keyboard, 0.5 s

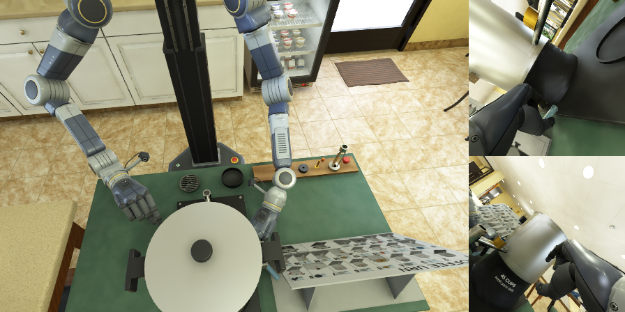R -219 622 242, 48 61 -63, 53 -77 -34, 30, tips 15 15 124, 15 78 125, 7 44 74, -10 40 66, -21 39 59. L 48 783 210, -4 83 -56, 66 44 61, 4, tips 15 -34 125, 16 -61 126, 7 -44 66, -10 -41 59, -22 -41 53. Base. Camera 807, -1 81 59, 100 2 0

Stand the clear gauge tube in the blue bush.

R> x1 L> a7 r5 w35 k1 e15 l2 x4 middle 0 0 1 ring 0 0 1 little 1 1 1
